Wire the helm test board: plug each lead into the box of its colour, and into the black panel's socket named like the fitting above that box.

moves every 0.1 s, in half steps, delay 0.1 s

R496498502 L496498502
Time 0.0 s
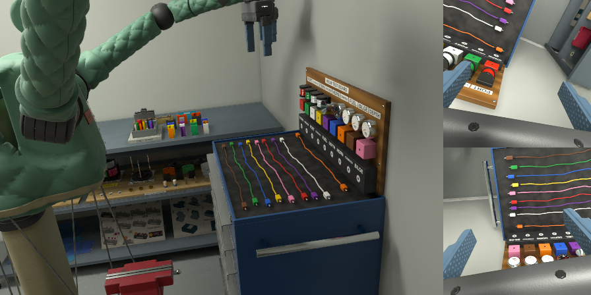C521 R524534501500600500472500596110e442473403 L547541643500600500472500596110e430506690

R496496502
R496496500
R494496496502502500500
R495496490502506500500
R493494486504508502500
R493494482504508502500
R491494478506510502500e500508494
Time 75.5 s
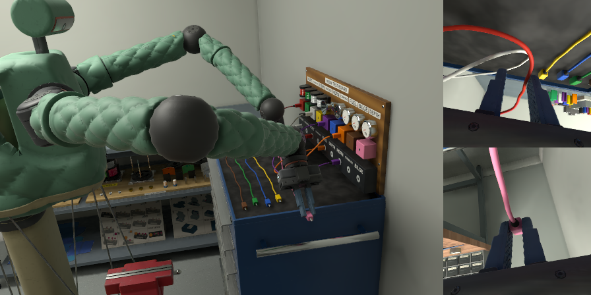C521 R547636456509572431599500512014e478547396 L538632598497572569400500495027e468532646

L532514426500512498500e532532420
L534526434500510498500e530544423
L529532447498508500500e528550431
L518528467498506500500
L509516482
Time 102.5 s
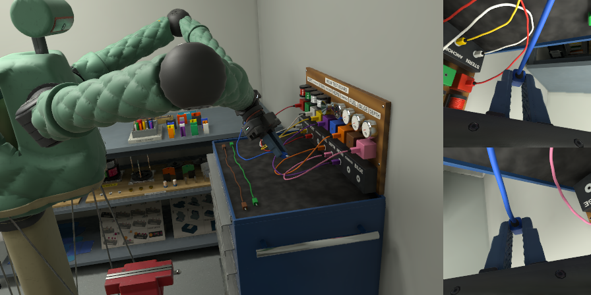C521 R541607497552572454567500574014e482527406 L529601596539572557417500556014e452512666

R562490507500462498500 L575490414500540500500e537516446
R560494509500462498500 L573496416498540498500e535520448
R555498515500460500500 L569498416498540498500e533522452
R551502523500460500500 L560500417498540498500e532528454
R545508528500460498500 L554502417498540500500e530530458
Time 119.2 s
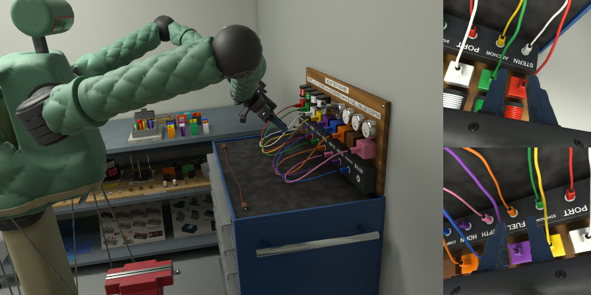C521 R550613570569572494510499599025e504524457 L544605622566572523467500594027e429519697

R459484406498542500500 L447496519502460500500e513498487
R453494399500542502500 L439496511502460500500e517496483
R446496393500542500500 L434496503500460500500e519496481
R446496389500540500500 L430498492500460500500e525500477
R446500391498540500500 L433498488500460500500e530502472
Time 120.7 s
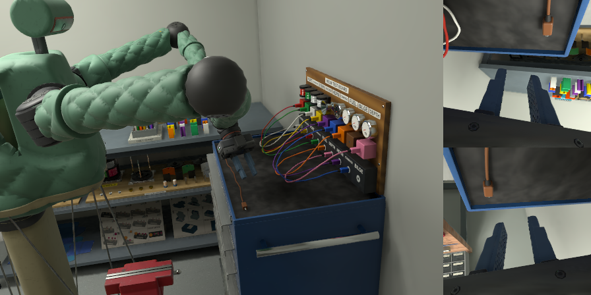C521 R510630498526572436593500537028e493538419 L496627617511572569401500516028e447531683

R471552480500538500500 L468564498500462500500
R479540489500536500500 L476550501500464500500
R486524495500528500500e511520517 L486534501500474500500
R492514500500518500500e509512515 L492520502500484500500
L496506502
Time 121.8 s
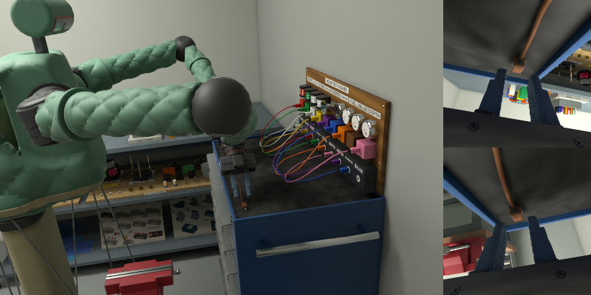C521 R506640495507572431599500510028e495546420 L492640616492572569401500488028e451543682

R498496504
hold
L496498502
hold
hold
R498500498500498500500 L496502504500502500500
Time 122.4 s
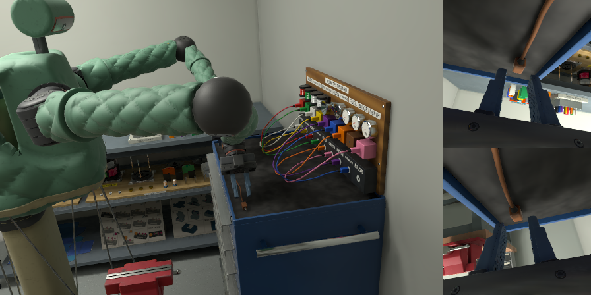C521 R506640496507572431599500510028e495546420 L492640617492572569401500489028e451543682

R498506496500496500500 L496506506500504500500
R498514492498496500500 L495514512500504500500
R499520488498496500500 L495520514500504500500
R499520486 L497522516
R499516488 L497518512
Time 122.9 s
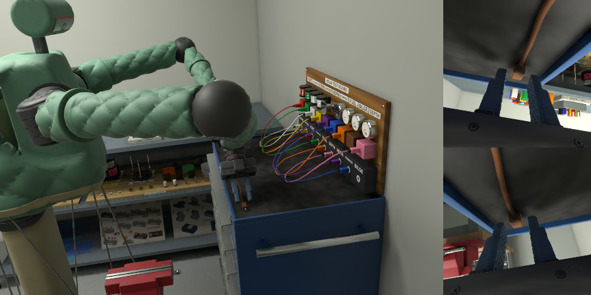C521 R506644493509572431599500513028e494548418 L491644619494572569400500492028e450545683

R498508494 L496508508
L496502504
hold
R496496502500500500472 L498498502500500500472
hold
hold
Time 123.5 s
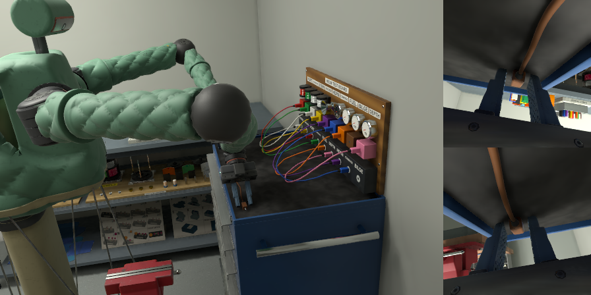C521 R506646492509572431599500513028e494548418 L491646620494572569400500492027e450546684

hold
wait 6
L496496500
R496496500
hold
hold
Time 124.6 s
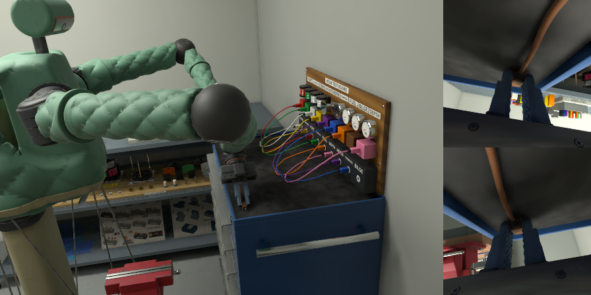C521 R506646492509572431599500513014e494548418 L491646620494572569400500492014e450546683

hold
R498484502 L498484502
R498470504500498498500 L498470500500502498500
R496454508500492498500 L498452494500506498500e498468498
R495442512500484498500 L497438488500514500500
R499434512500476496500 L503428480500524500500
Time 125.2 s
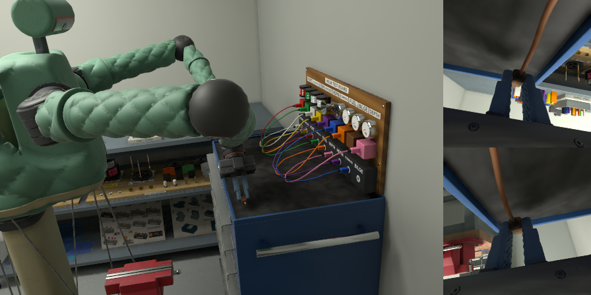C521 R506638493514572432598499519014e493544416 L491637619498572570400500497014e449539684

R507432510500468496500 L512424471500532498500
R518426505500462496500e481454483 L524418459500538498500e505446476
R528426495502462494500e472454470 L533416450500538498500e505442472
R539426488502464494500 L543416440500536498500e512446461
R545432480502466496500 L550422432500534498500e516456457
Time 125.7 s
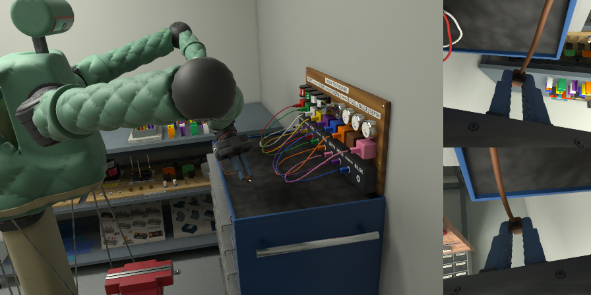C521 R512620493537572441587495549014e485533408 L499616607521572567404502528014e449524678

R551438477502468496500 L558432429498532498500e518464455
R557446475502468496500 L564440425498532498500e523472449
R559456475502470496500 L564454421498528498500e529484443
R562464473502472496500 L566462419500528498500e533492438
R561474473502474496500 L568472417500528498500e535498436
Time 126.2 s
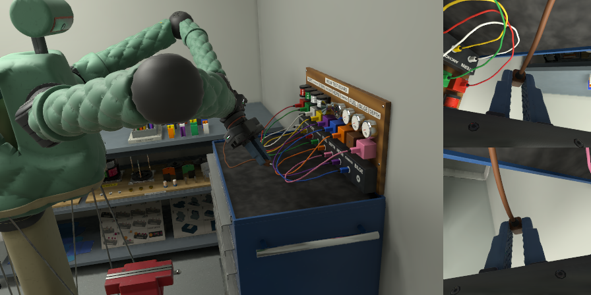C521 R529607485554572457569491572014e472530393 L517602585540571558416502555014e454516665

R563480473502474496500e462532454 L573478414498528498500e538504434
R565488473502472496500e466548454 L573488412498526500500e538512432
R565494475504472496500 L573494412498528500500e538518430
R565494477504472496500 L571496410498528498500e538522430
R561494481504474498500 L571498412498528498500e536524432
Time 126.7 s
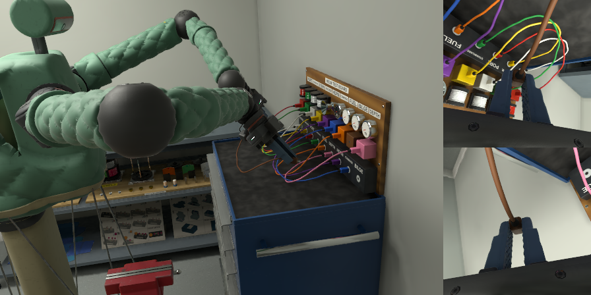C521 R545605479564572472551488585014e461538381 L535600563551572547430503571014e462516648

R561496485502472498500 L571500412498528498500e534528432
R561498489504470496500 L569500413498530498500e532532434
R560502497504468496500 L569500410498532498500e530532433
R554508505504466498500 L567502409496534498500e527534437
R547522517506464498500 L561508409496536498500e525538441
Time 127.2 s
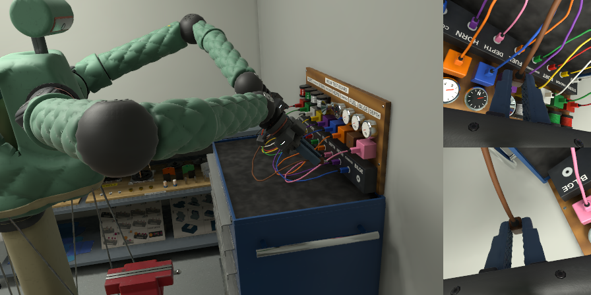C521 R562606476570571492526485595014e456542376 L554600539562572531452504588014e469521632

R541534528506462498500e510528503 L555512413496538498500e523542447
R532548542506462500500e521534511 L546514420498538498500e520544455
R527558554506464500500 L542520428498536500500e520550461
R529566556504470500500 L543524446498530500500e518550467
R533572552504476500500 L546526462496524500500e518550465
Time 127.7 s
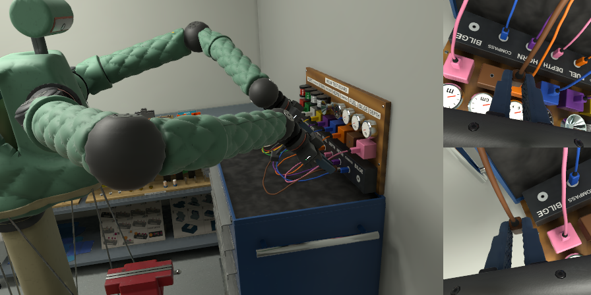C521 R573622487568571519493480598014e460547379 L569606518569572507483506598014e473528623

R544570542502486500500 L553526481498516500500e516550465
R554558533 L558520493e514548463
R552540533500498500500 L554512503e512542465
R542528538 L546508506e512540465
R526514537 L532502506e507532472
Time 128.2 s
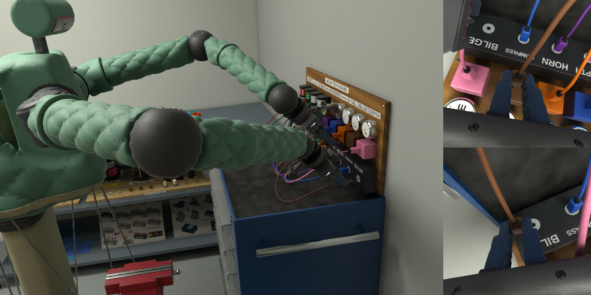C521 R586635497567571523489479597014e474549391 L583611517569572504488506599014e476536617

R514504531 L518498505
R505496516 L506496504
hold
hold
hold
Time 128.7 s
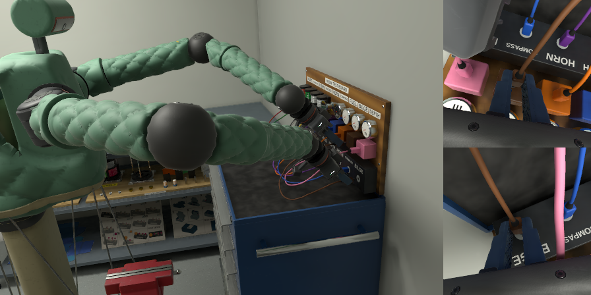C521 R587635499567571523489479597014e477549394 L585611517569572504488506599014e476537616

hold
R500496504 L500496502
R504496504 L502496502498500498500
R508496502 L506496502
R512496503 L510496503
R514496503 L514496503
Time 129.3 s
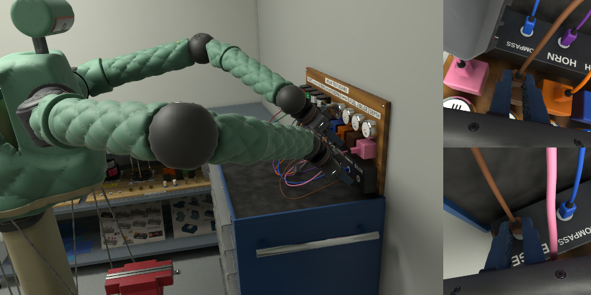C521 R589635500567571523489479597014e478549395 L587611517570572503488507599014e476538615

R514496503 L514496503
R518496503 L516496505
R522498503 L518498503
R522498503 L518498503
R522500503 L514498503
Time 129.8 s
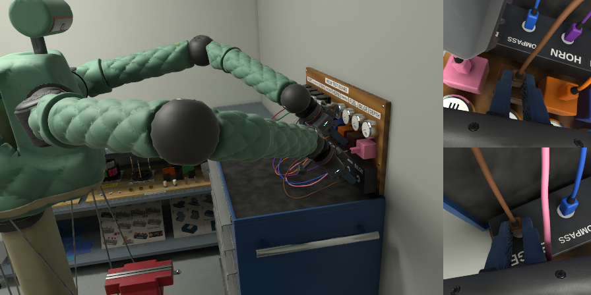C521 R591635500566571523489479597014e480548397 L590611517569572503488507599014e477540613

R518500503 L512498503
hold
hold
R506498500 L504498502
R498498500502500498511 L498498502500502498511e500504492
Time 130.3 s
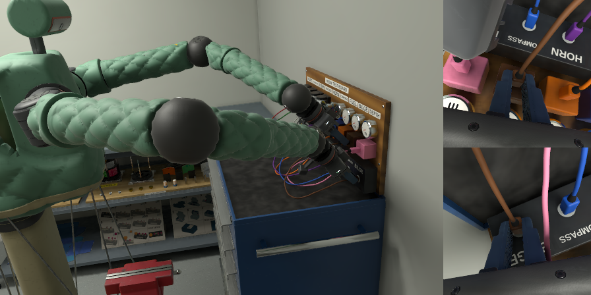C521 R592635500567571523489480597014e480549398 L590611517569572503488507599014e477540613

L496498502
R498498500500502498500
hold
R492492504 L490488501
R484486501 L484486501
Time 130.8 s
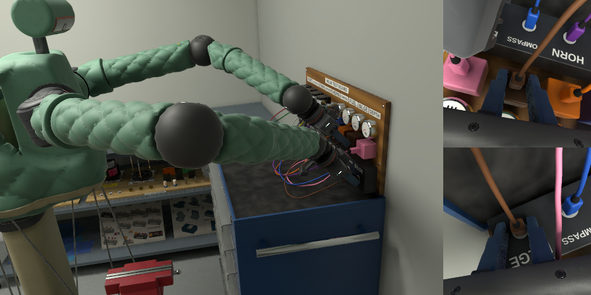C521 R592636500568570523489479597025e479549397 L590611518569572503489507599025e476538614

R478484499 L478484501
R466478496 L466478498
R452472495 L452472495e498490502
R432470492 L434472497e496480508
R421474488498500500500 L418476498e493480516
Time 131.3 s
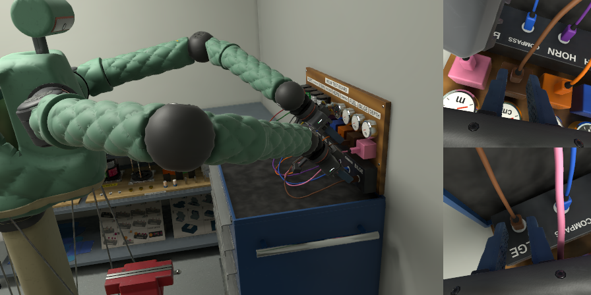C521 R584631499568570523489479597025e473548390 L582607517570572503489507599025e475532618

R413472477494500500500e462498462 L407482507e493484524
R412468467490500499500e454496460 L407482517502500500500e493482528
R416456456488500499500e446496453 L408480527504500502500e488476531
R423448450486500499500e442500453 L412478535506498502500
R433438448484500499500e442500455 L420474540506498502500
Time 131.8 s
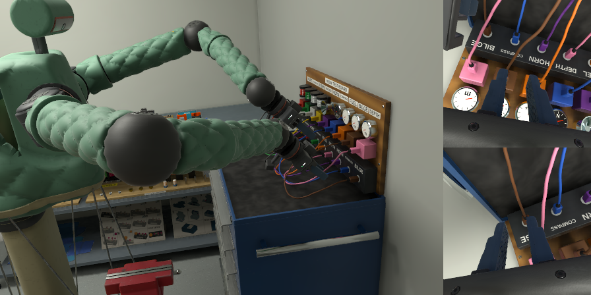C521 R563623491568571518489486598025e458548377 L560602520570572504489505599025e470523629

R439428449484500499500e446500463 L428470540506500500500
R448418453486500499500e448500465 L438466537506500500500
R456410462488500499500e455500472 L446462531
R469410474490500499500e473494485 L463460522
R483414485e484490491 L477466515502500502500
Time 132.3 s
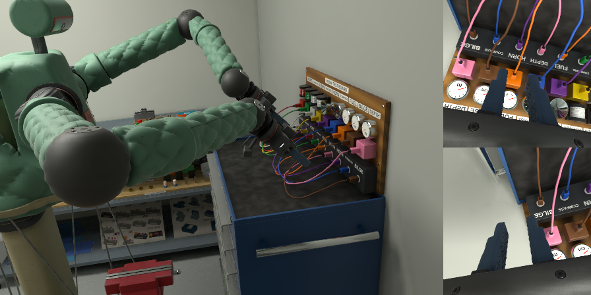C521 R549603479569572510489498599025e444548367 L543594529570571507489501599025e465513639

R492428496 L492470508
R498442500498500500500 L498474504
R498460502 L498484502
R498474502 L498486502
R496484502
